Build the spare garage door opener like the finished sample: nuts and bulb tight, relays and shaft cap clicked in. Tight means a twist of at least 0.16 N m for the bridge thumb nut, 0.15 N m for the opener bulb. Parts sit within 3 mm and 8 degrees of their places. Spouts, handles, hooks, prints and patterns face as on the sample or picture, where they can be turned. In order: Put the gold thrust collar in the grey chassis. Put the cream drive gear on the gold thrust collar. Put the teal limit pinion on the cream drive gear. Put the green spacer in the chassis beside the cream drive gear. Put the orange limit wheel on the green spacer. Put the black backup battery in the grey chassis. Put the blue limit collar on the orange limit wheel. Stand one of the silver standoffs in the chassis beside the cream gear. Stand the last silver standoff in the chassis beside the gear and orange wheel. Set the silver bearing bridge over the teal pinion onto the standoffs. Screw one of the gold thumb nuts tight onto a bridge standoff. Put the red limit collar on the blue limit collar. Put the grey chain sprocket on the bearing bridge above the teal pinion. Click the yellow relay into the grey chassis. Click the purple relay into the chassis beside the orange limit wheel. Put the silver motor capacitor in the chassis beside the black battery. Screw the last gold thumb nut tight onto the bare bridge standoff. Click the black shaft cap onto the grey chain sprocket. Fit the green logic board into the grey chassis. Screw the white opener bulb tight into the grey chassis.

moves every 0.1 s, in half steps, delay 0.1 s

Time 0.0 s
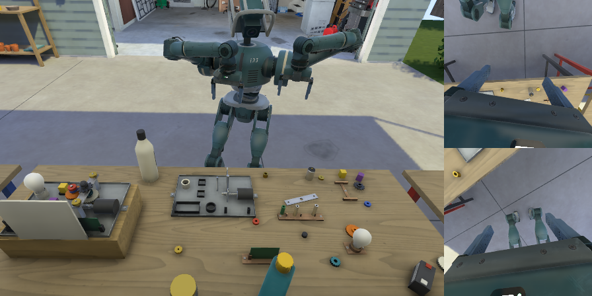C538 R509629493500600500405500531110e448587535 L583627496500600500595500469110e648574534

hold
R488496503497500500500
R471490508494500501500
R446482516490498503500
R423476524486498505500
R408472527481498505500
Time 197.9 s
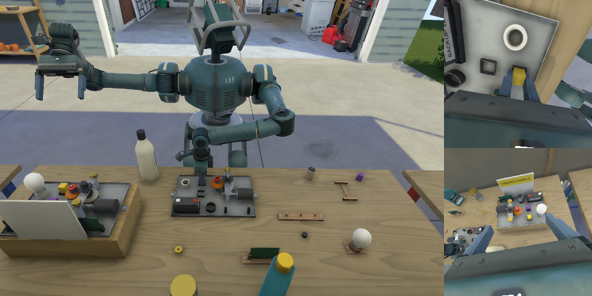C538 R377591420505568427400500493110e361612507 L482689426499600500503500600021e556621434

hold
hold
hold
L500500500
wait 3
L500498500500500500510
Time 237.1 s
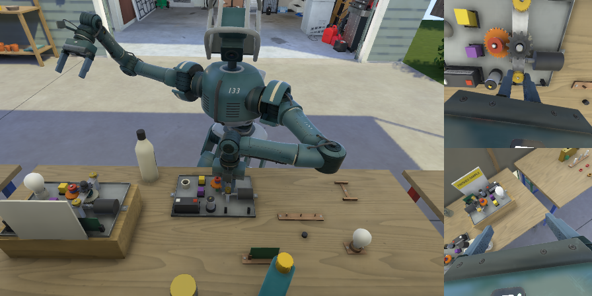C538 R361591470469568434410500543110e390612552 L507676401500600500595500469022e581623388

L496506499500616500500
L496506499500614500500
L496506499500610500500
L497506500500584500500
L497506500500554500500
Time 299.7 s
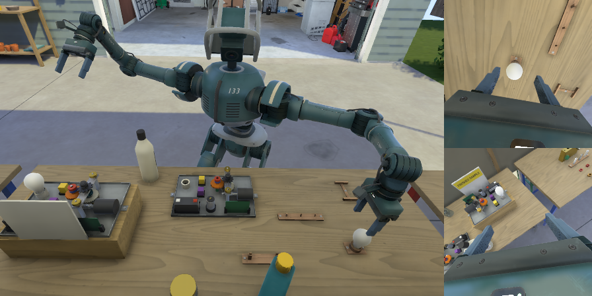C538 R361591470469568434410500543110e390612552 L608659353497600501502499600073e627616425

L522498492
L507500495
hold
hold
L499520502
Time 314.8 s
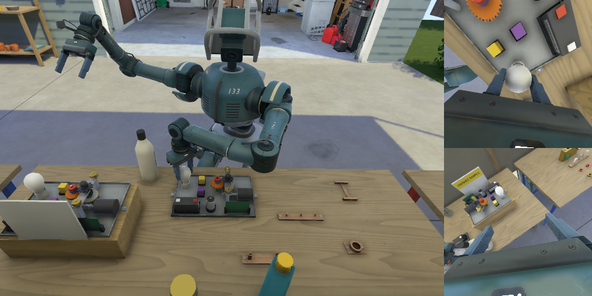C538 R361591470469568434410500543110e390613551 L464676422500600499426500432048e532623389

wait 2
L500500500500548500500
L500500500501594498500
L500500500501612498500
L498500499501612498500
L498500499501612498500
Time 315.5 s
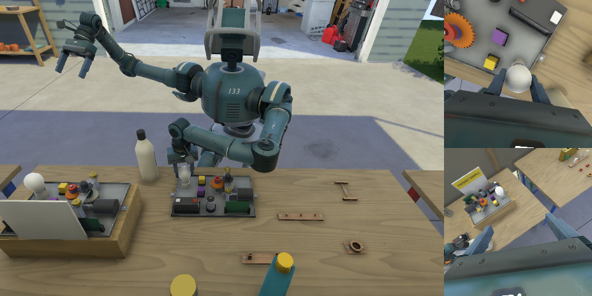C538 R361591470469568434410500543110e390613551 L465677422500600499401500490048e532623389

L497500500501614498500
L496500499500614500500
L496500499500614500500
L496500499500614500500
L494500501500614500500
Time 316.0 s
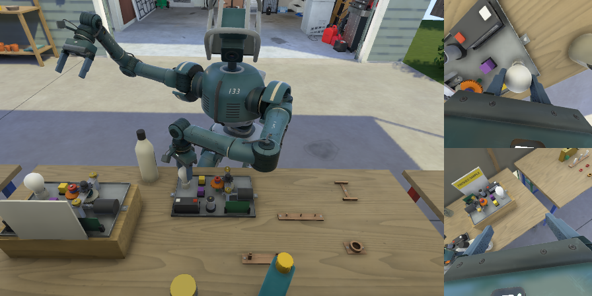C538 R361591470469568434410500543110e390613551 L465677422500600500441500580048e533622389

L494500501500614500500
L494500501500614500500
L493500502500614500500
L493500502500614500500
L495500503503614500500
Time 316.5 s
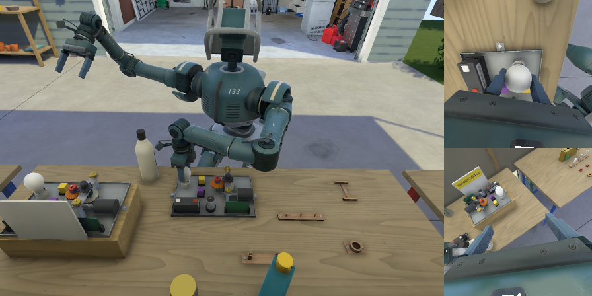C538 R361591470469568434410500543110e390613551 L465677421501600499539501592048e532622389

L493500505503614500500
L493500505503614500500
L495500506503614500500e496494502
L495500506501614498500e497490500
L496500505501614498500
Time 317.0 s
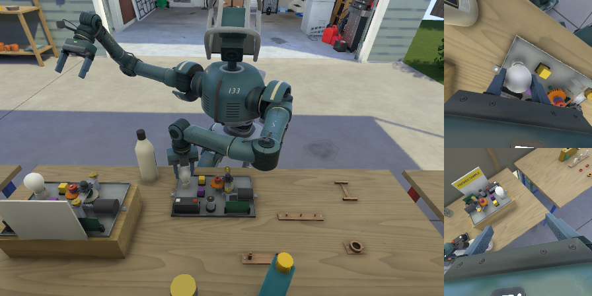C538 R361591469468568434410500543110e390612552 L465677421500600499599500514048e533621389

L498500506502614497500
L498500506502614497500
L498500506501614498500
L499500504501614498500
L499500504501614498500
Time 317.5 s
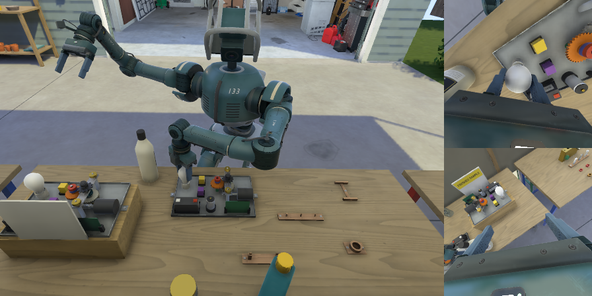C538 R361591470469568434410500543110e390613552 L464677421500600499562500421048e532620389

L499500504500610497500
L499500504501596498500
L500500503501574498500
L500500503500544500500
hold
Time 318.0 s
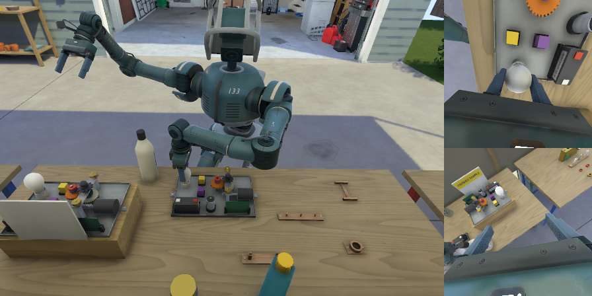C538 R361591470469568434410500543110e390613552 L464677422500600499483499401048e532620389

hold
hold
L500500503500500500511
hold
hold
hold
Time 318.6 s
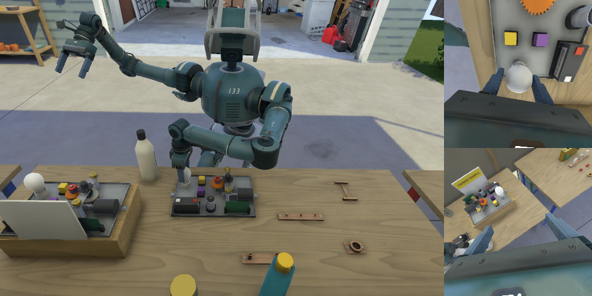C538 R361591470469568434410500543110e390613552 L464677422500600499480499402059e532620389

L501500498500476500500
L501500498500432500500
L500500500500400500500
L500500500500390500500
L500500500500390500500
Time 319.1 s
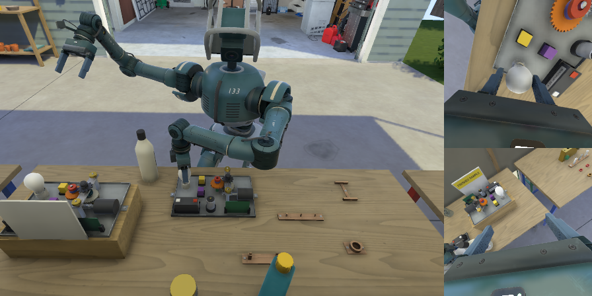C538 R361591470469568434410500543110e390613552 L464677422500600500531499405059e532620389

L500500500499390502500
L500502500499390502500
L500502500500390500500
L500500500500390500500
L500498500499390502500
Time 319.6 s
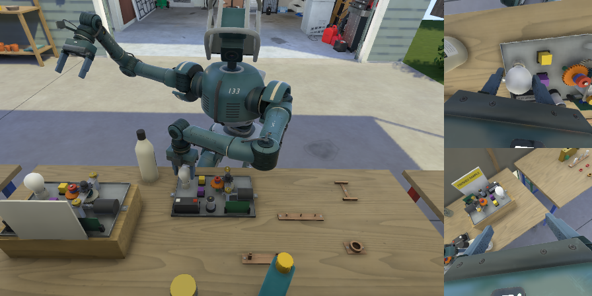C538 R361591470469568434410500543110e390613552 L464677422501600500597499475059e532621389

L500500500499390502500e500496500
L500500500499390502500
L500500500499388502500
L500500500499388502500
L500500500500390500500
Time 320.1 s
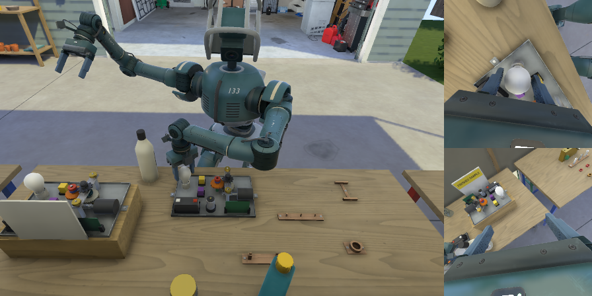C538 R361591470469568434410500543110e390612552 L465677422500600499573500569059e532621389

L500500500500388500500
L500500500499390502500
L500500500499390502500
L500500500499390502500
L500500500499390502500
